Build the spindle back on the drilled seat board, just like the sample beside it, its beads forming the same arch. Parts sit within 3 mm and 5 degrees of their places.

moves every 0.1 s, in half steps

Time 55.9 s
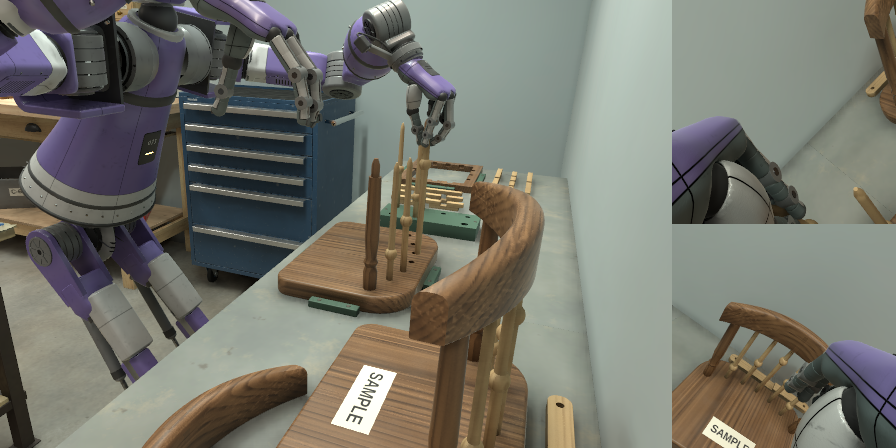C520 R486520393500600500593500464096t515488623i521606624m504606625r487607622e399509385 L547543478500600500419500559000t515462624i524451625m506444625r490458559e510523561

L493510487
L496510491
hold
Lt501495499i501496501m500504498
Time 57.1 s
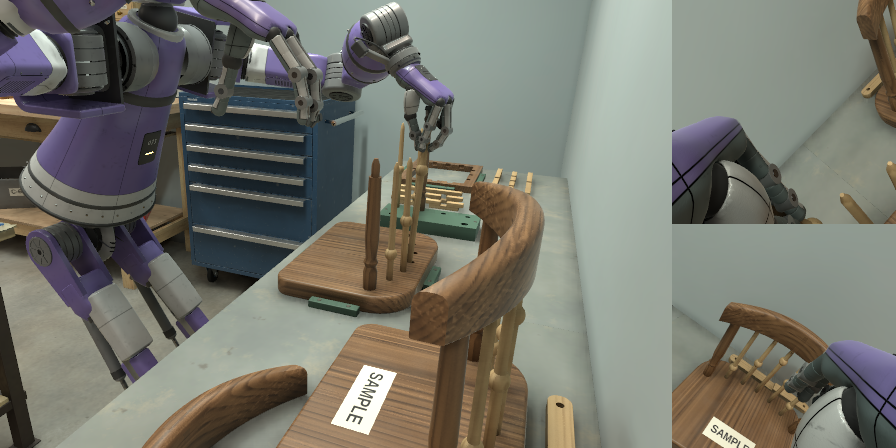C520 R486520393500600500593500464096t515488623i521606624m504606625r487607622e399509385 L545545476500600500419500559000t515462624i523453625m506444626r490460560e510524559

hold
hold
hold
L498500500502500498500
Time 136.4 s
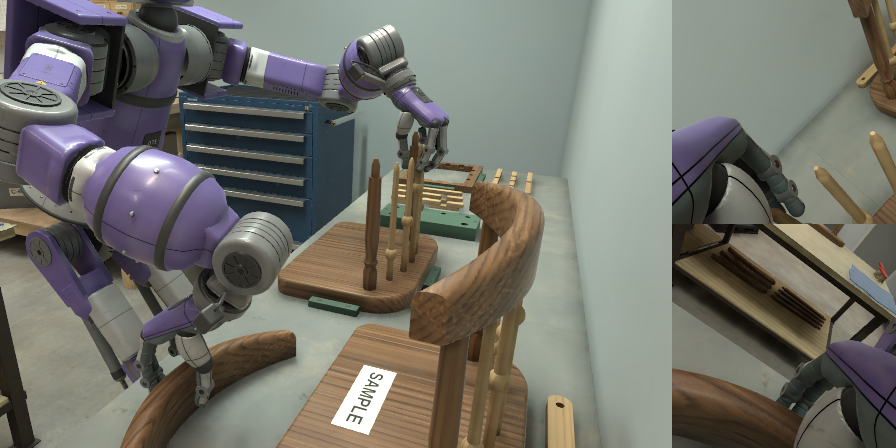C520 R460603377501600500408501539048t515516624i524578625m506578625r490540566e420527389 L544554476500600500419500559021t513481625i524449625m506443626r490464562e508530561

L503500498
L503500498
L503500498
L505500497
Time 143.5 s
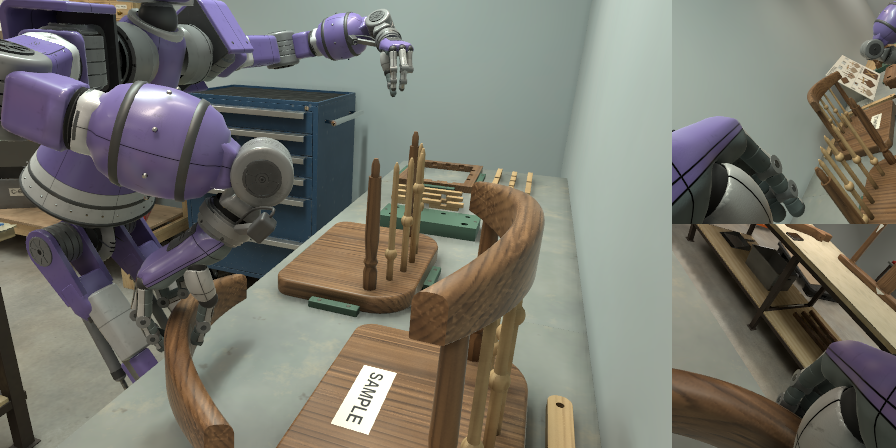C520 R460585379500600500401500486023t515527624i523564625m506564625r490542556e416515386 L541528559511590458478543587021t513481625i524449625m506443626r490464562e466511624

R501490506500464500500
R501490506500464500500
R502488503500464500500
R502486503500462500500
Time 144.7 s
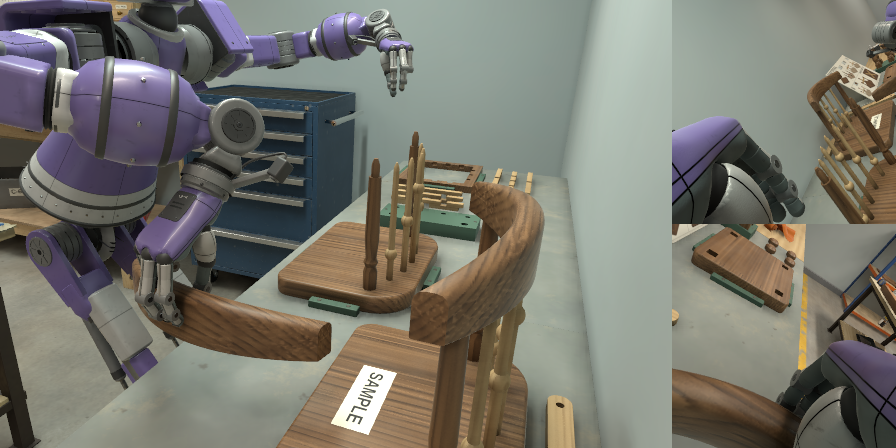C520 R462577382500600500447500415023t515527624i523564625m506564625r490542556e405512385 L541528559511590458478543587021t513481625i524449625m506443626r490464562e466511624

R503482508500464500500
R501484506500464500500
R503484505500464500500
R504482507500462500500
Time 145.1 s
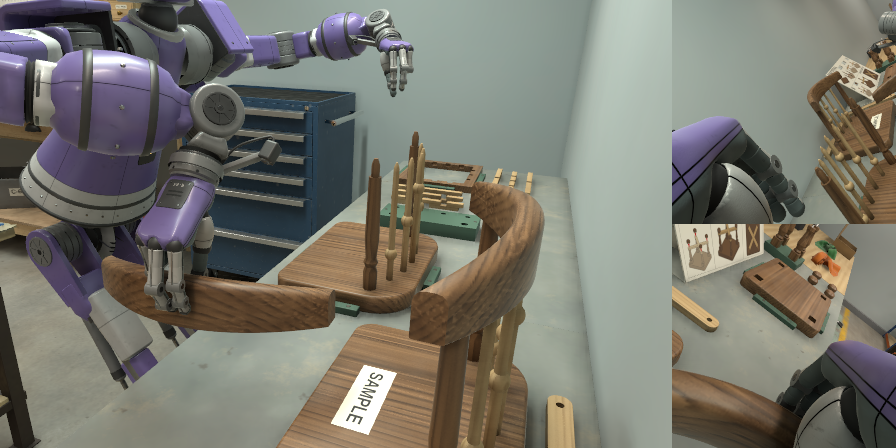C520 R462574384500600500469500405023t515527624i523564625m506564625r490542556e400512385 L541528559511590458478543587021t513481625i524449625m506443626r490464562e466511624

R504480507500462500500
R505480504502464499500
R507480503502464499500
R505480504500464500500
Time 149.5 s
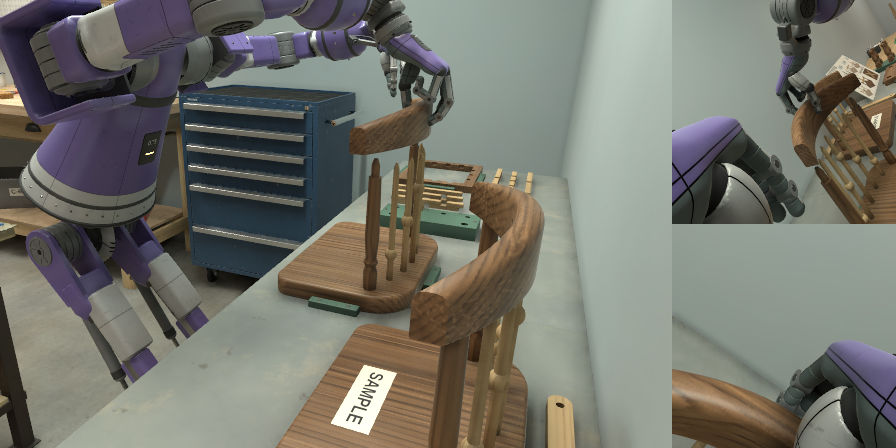C520 R544533477497600501593503462023t515527624i523564625m506564625r490542556e468488432 L541528559511590458478543587021t513481625i524449625m506443626r490464562e466511624

hold
Ri499494499r500498501
hold
hold
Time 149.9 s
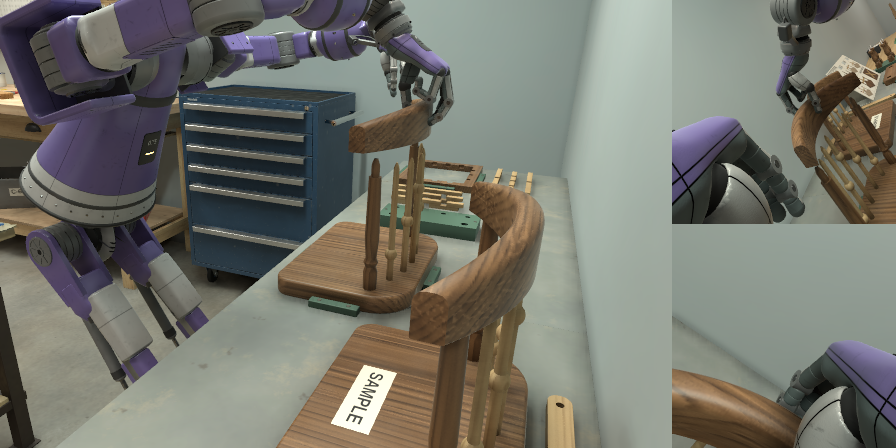C520 R544533477497600501593503462023t515527624i523564625m506564625r490541557e468488432 L541528559511590458478543587021t513481625i524449625m506443626r490464562e466511624

Rt502514496r500498501
hold
hold
hold
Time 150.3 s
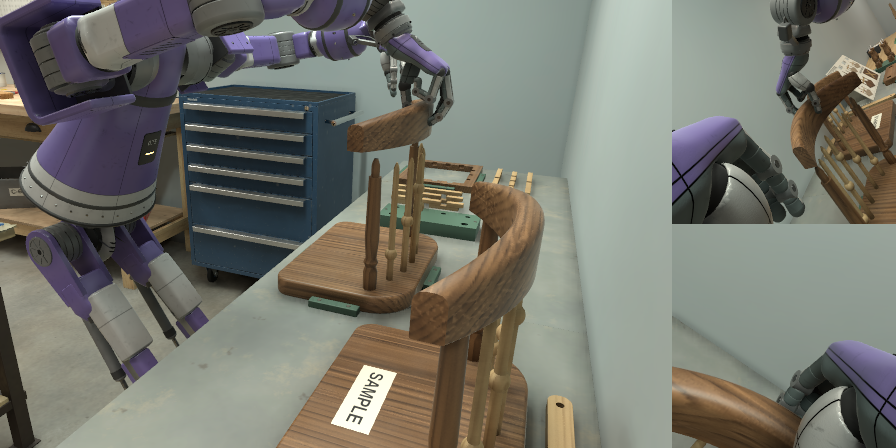C520 R544533476497600501593503462023t516527624i523565626m506564625r490539558e468488432 L541528559511590458478543587021t513481625i524449625m506443626r490464562e466511624

hold
hold
R502506503501498502500
R505512504499496503500
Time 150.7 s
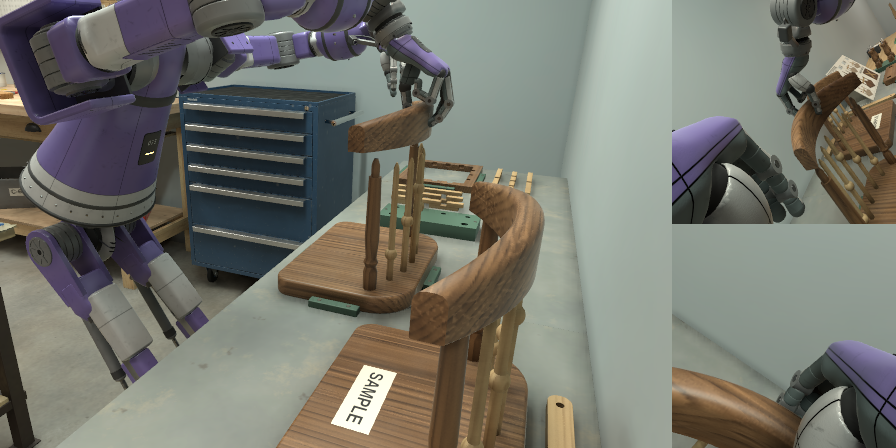C520 R544534477497600501593504463023t516527624i523565626m506564625r490539558e468489432 L541528559511590458478543587021t513481625i524449625m506443626r490464562e466511624

R505514504498496501500
R503512505500496500500
R500512504
R500512500
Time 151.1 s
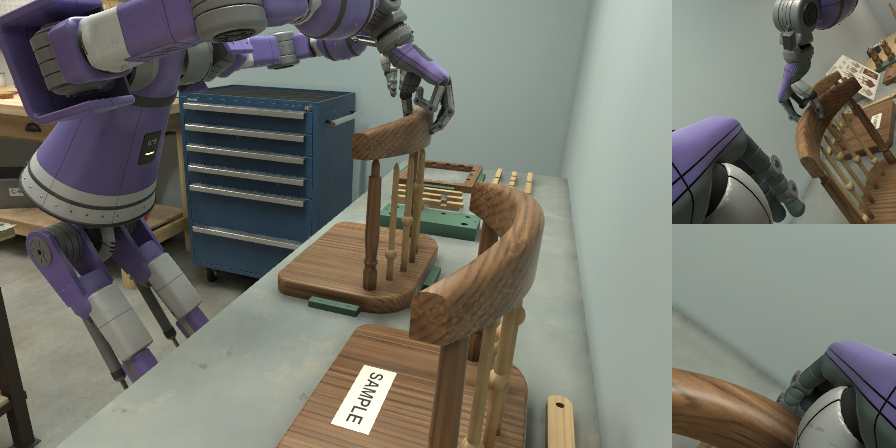C520 R545537478496600501594504465023t516527624i523565626m506564625r490539558e468490433 L541528559511590458478543587021t513481625i524449625m506443626r490464562e466511624

R500512500
R500510500
hold
hold
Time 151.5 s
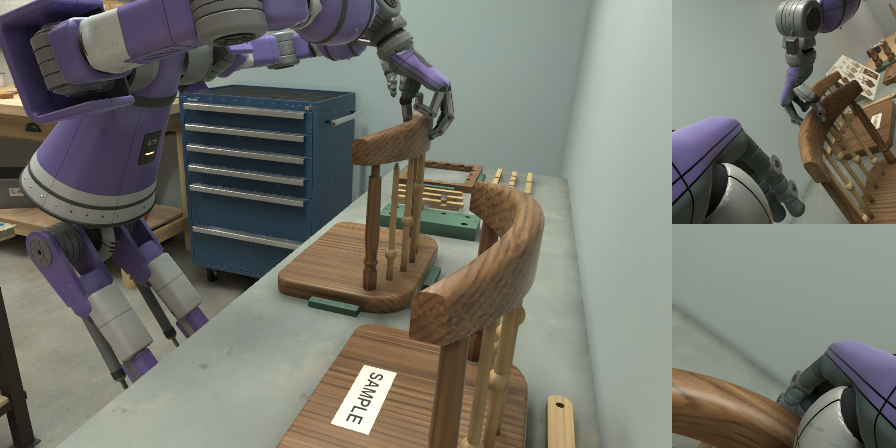C520 R545539478497600501594504465023t516527624i523565626m506564625r490539558e469492432 L541528559511590458478543587021t513481625i524449625m506443626r490464562e466511624

hold
hold
hold
hold
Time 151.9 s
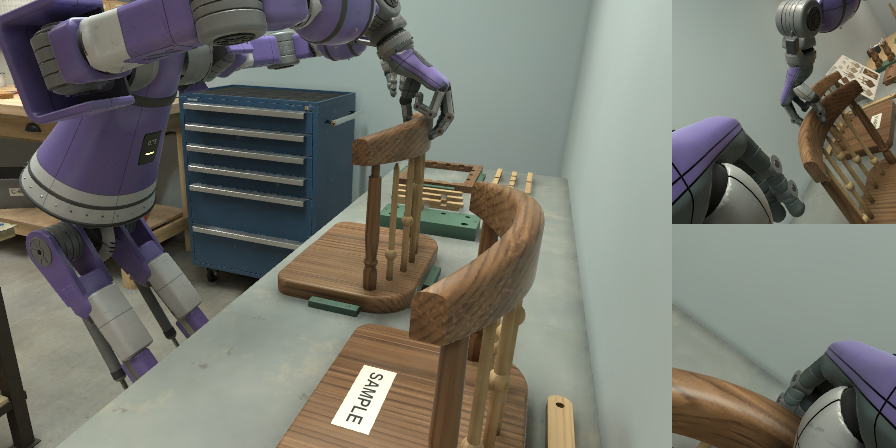C520 R545539478497600501594504465023t516527624i523565626m506564625r490539558e469492432 L541528559511590458478543587021t513481625i524449625m506443626r490464562e466511624

hold
hold
hold
hold
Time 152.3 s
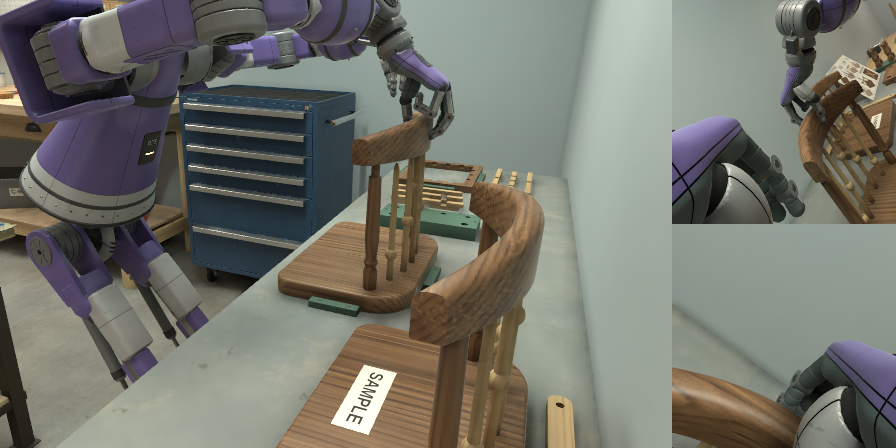C520 R545539478497600501594504465023t516527624i523565626m506564625r490539558e469492432 L541528559511590458478543587021t513481625i524449625m506443626r490464562e466511624

R497502499499500498500
R497506499
R497512499
R499516498
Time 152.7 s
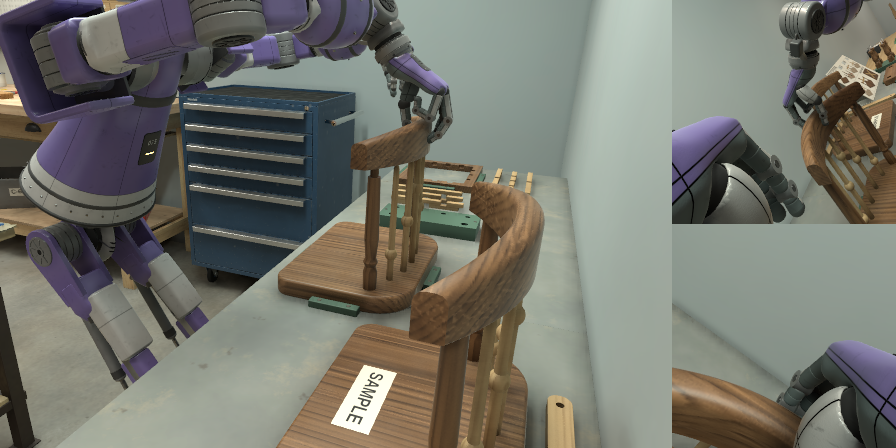C520 R544541477497600501594503465023t516527624i523565626m506564625r490539558e469492432 L541528559511590458478543587021t513481625i524449625m506443626r490464562e466511624

R500516500
R502514499
R500510500
R500506500
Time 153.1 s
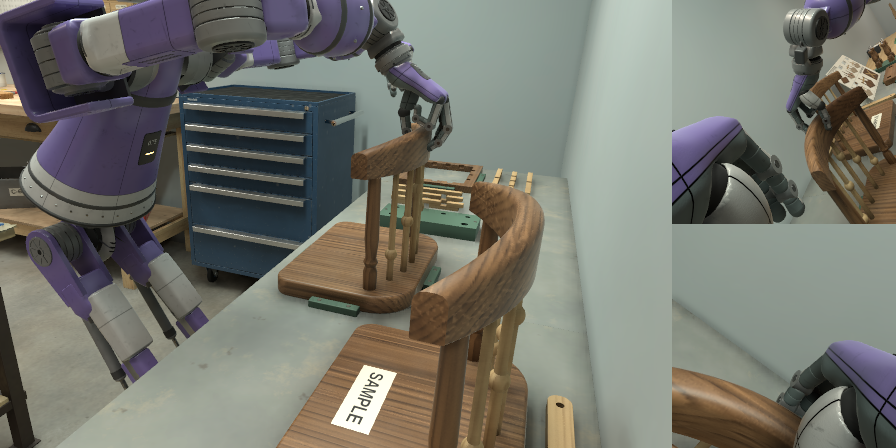C520 R545544477497600501594503465023t516527624i523565626m506564625r490539558e469494431 L541528559511590458478543587021t513481625i524449625m506443626r490464562e466511624

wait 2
R500502500t501510498i499495499m500496499r500499501
Rt500504499i500498499m500499499r500499500
Rt500499500i500501500m500501500r500501500
Rt500499500r500501499
Rt500498500i500502500m500502500
Rt500498500i500503500m500503500
Rt500494500i500507500m500507500r500500502
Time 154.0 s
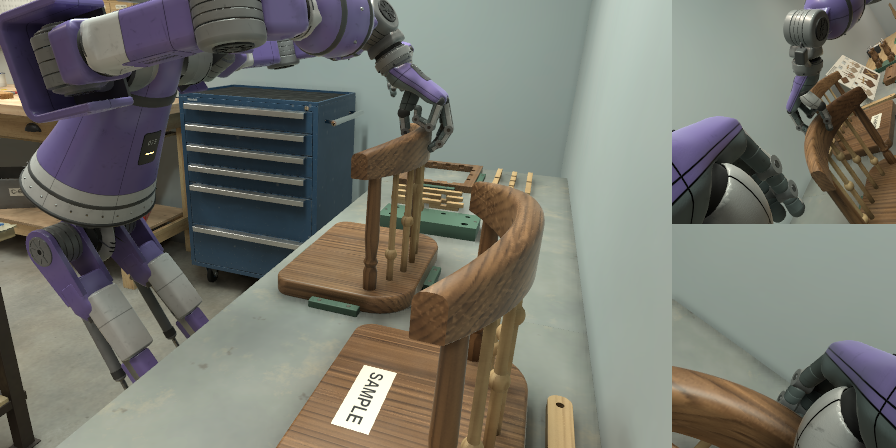C520 R545545477497600501594503465027t516525624i523567626m506566625r490539558e469494431 L541528559511590458478543587021t513481625i524449625m506443626r490464562e466511624

Rt500493500i500508500m500508500r500500505
R500500500t500495500r500501506
Rr500501505
Rr500501504
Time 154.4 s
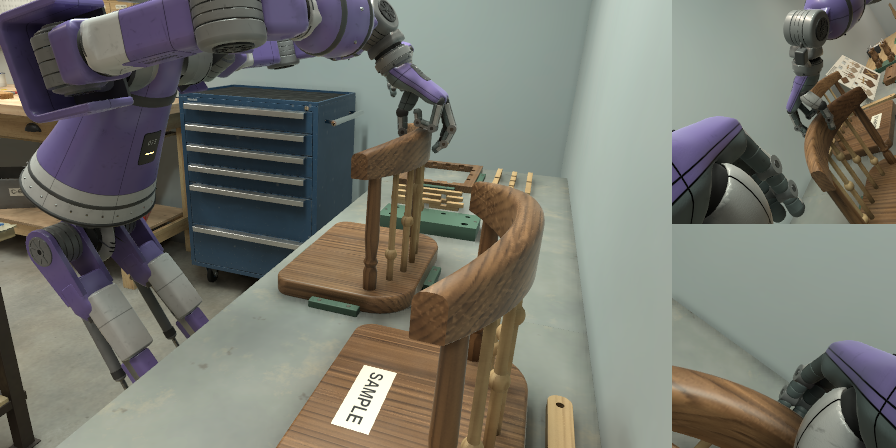C520 R545545477497600501594503465042t515518624i523575626m506575625r490540563e469494431 L541528559511590458478543587021t513481625i524449625m506443626r490464562e466511624

hold
R500496500
R500480500
R500458500
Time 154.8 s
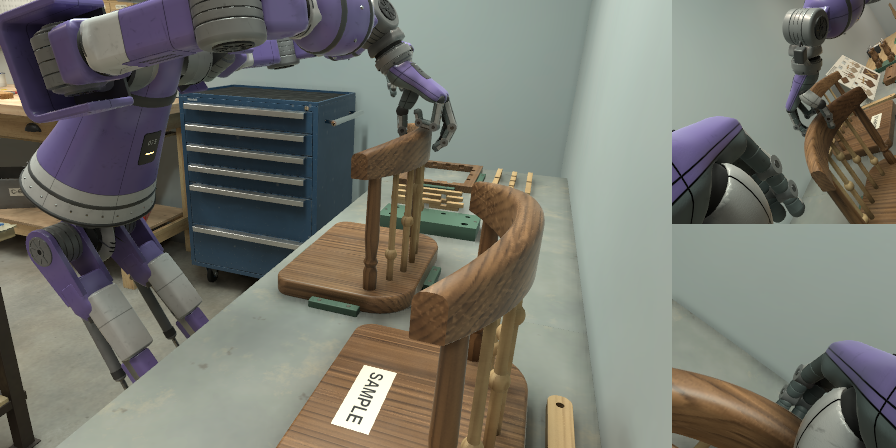C520 R545543477497600501594503465042t515518624i523575626m506575625r490540566e469493431 L541528559511590458478543587021t513481625i524449625m506443626r490464562e466511624

R496430498
R486412492
R456428475499500498500
R426460457499502498500
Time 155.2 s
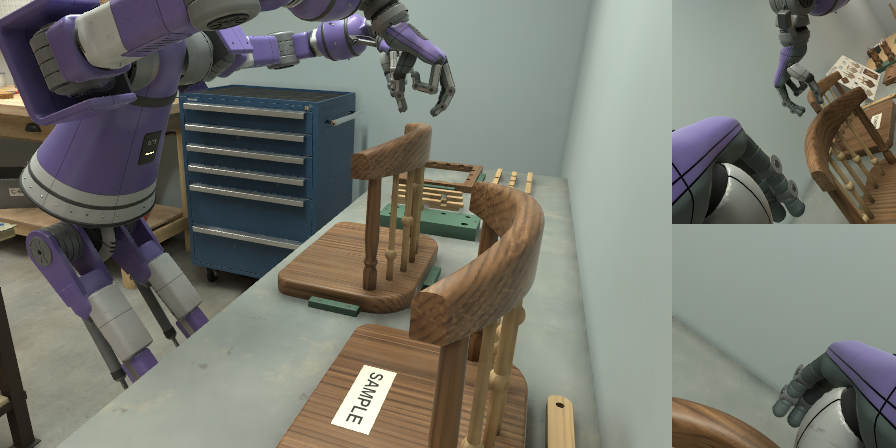C520 R540527475498600500594502465042t516518624i523575626m506575625r490540566e465486429 L541528559511590458478544587021t513481625i524449625m506443626r490464562e466511624

R411478445
R406490443502502499500
R404496444500502500500
R411494447499502498500
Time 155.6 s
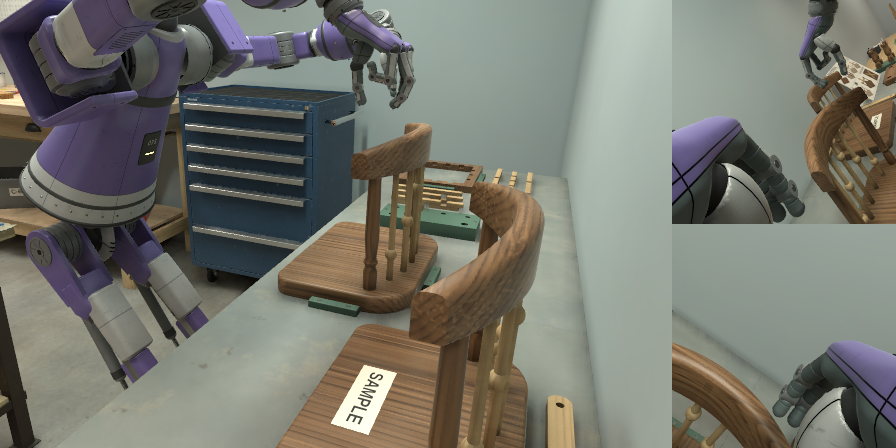C520 R521524463500600500593500464042t516518624i523575626m506575625r490540566e451484412 L541528559511590458478544587021t513481625i524449625m506443626r490464562e466511624

R430496459e441496452
R451498471e458494470
R475500487
hold
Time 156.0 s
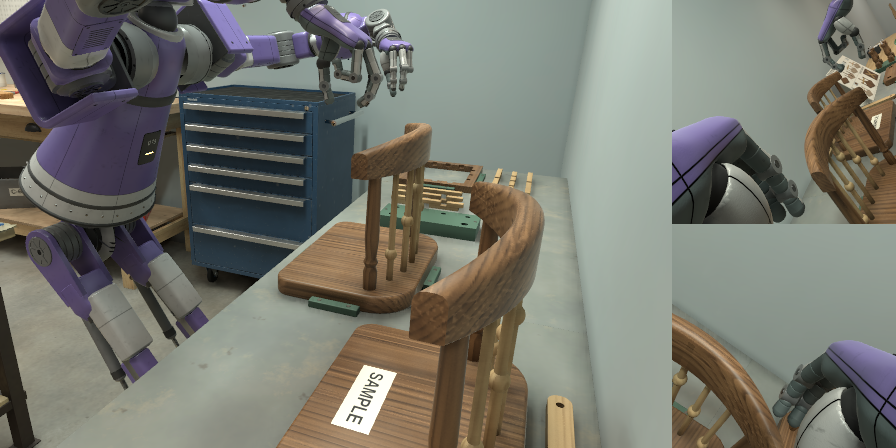C520 R510523456501600500593499464042t516518624i523575626m506575625r490540566e442483404 L541528559511590458478544587021t513481625i524449625m506443626r490464562e466511624

hold
hold
R499500498
hold
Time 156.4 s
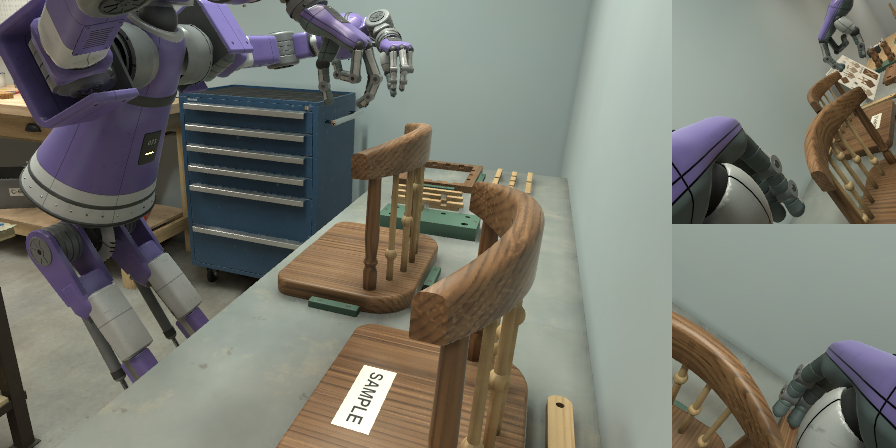C520 R509523456500600500593500464042t516518624i523575626m506575625r490540566e442483404 L541528559511590458478543587021t513481625i524449625m506443626r490464562e466511624

hold
hold
hold
hold
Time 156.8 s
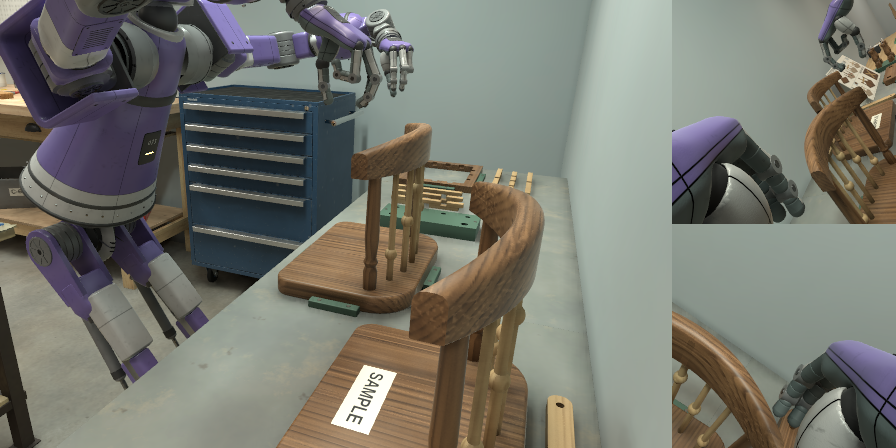C520 R509523456500600500593500464042t516518624i523575626m506575625r490540566e442483404 L541528559511590458478543587021t513481625i524449625m506443626r490464562e466511624

hold
hold
hold
hold
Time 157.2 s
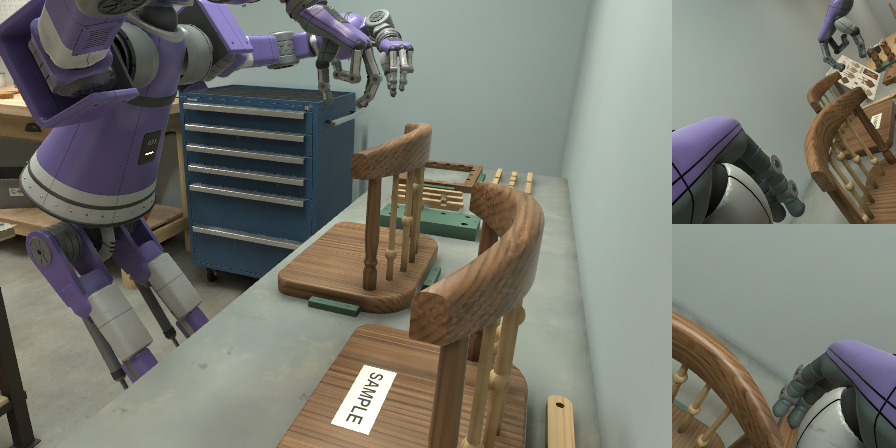C520 R509523456500600500593500463042t516518624i523575626m506575625r490540566e442483404 L541528559511590458478543587021t513481625i524449625m506443626r490464562e466511624

done
